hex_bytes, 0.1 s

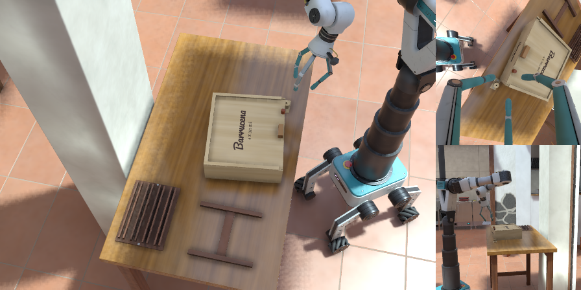R 260 1394 1106, -31 93 -19, -95 -28 17, 70, tips 0 -41 200, 36 21 200, -36 21 200. Base. Camera 1611, -2 85 52, 100 3 0

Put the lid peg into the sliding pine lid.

done
